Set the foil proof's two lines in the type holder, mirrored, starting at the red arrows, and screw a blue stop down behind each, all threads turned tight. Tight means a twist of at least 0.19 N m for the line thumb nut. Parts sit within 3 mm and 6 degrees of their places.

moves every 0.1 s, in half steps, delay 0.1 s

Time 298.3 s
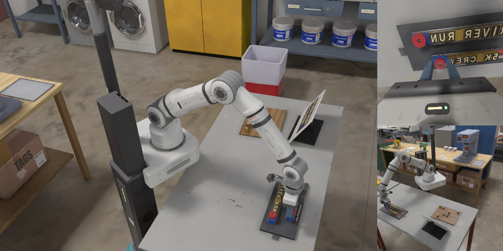C537 R578802489501600501534499594034e525678530

R499500502498386499500
R500500500498386499500
R500500500498386499500
R500498500498388499500
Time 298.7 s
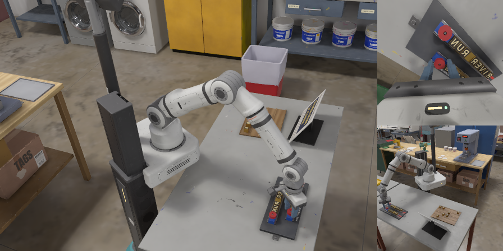C537 R578802489500600501456499590034e525678530

R500500500498388499500
R500500500500386500500
R500500500499386502500
R500498500498386499500
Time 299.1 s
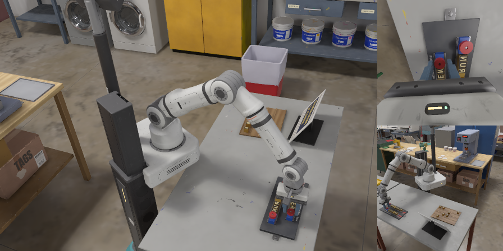C537 R578802489500600501405500530034e525678530

R500500500498388499500
R500500500500404500500
R500500500500426500500
R500500500500458500500
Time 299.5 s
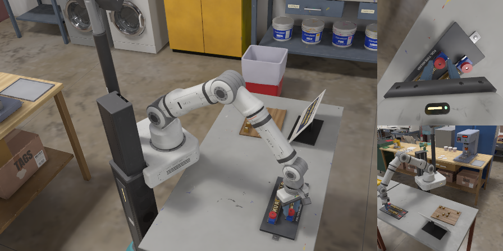C537 R578802489500600500411500455034e525678530

R500498500500484500500
hold
R500500500
R500500500500500500484
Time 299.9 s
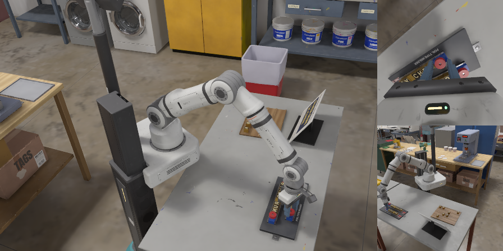C537 R578802489500600500421500439034e525678530

hold
R500500500
hold
hold
hold
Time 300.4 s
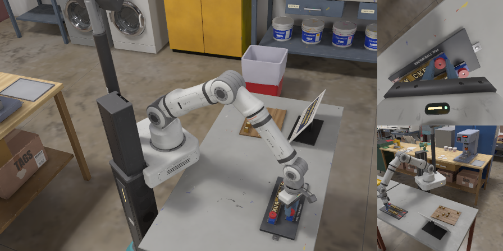C537 R578802489500600500421500439027e525678530

R499500502500504500500
R499500502500528500500
R499500502500556500500
R499500502500584500500
R499500502500602500500
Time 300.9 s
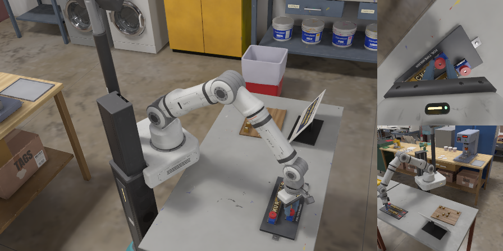C537 R578802489500600500411500455027e525678530

R499500502500612500500
R499500502502616501500
R499500502502616501500
R499500502503614499500
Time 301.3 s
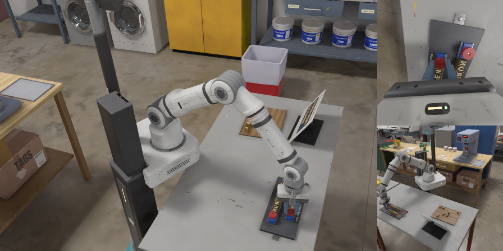C537 R578802489500600500404500529027e525678530

R499500502503614499500
R499500502502614501500
R499500502502614501500
R499500502502614501500
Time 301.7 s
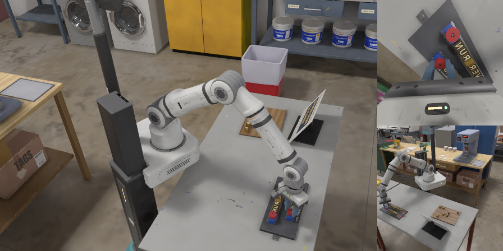C537 R578802489500600500455500589027e525678530

R499500502502614501500
R499500502503614499500
R499500502503614499500
R499500502503614499500
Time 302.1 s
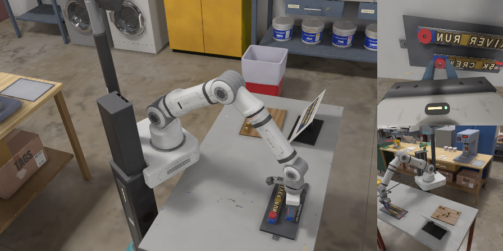C537 R578802489500600500534500594027e525678530

R499500502503614499500
R499500502503614499500
R499498502503614499500
R499498502503614497500
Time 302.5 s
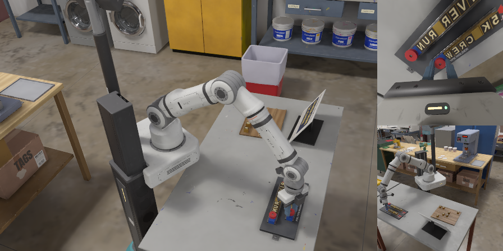C537 R578802489500600500592500540027e525678530

R499498502503614497500
R499498502501614498500
R499498502501614498500
R499498502501614498500
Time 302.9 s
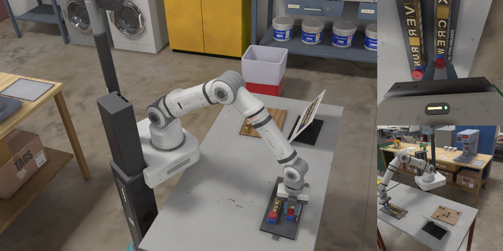C537 R578802489500600501592500461027e525678530

R499498502501614498500
R499498502501614498500
R499498502501614498500
R499498502501612498500
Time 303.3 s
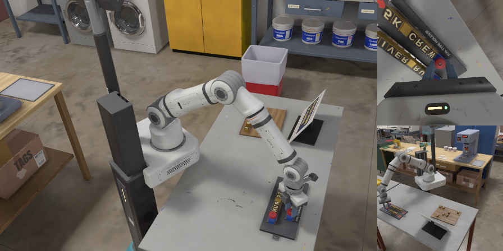C537 R578802489500600500536500407027e525678530

R499498502500596500500
R499498502500576500510
R499498502500544500508
hold
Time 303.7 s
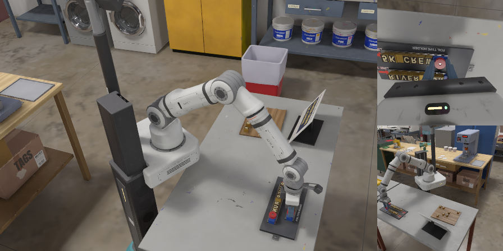C537 R578802489500600500469500405027e525678530

hold
R501500498500496500500
R501500498500474500500
R500500500500446500500
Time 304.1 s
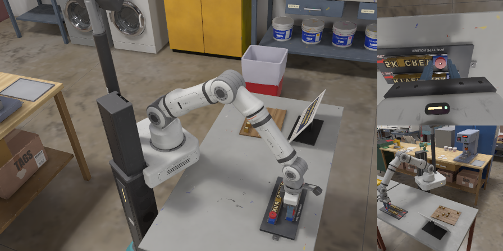C537 R578802489500600500463500407035e525678531

R500498500500416500500
R500498500500398500500
R500500500500388500500
R500500500500386500500
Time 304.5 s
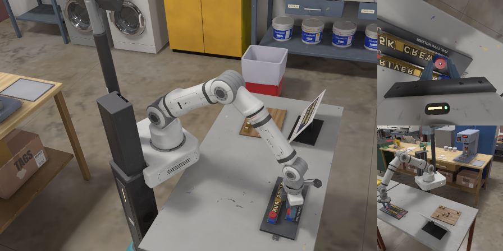C537 R578802489500600500515500401035e525678530

R500500500500386500500
R500500500498386499500
R500500500498386499500
R500500500500386500500
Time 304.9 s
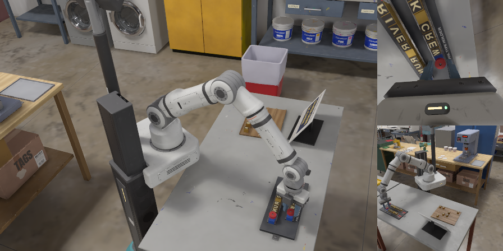C537 R578802489501600500582500443035e525678530

R500498500500386500500
R500500500500386500500
R500500500500386500500
R500500500500386500500
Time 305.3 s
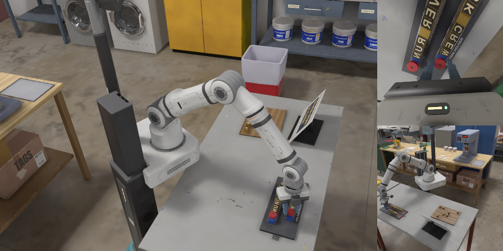C537 R578802489501600501598499520035e525678530

R498500499498386499500
R498500499498386499500
R500500500500386500500
R502500501500386500500
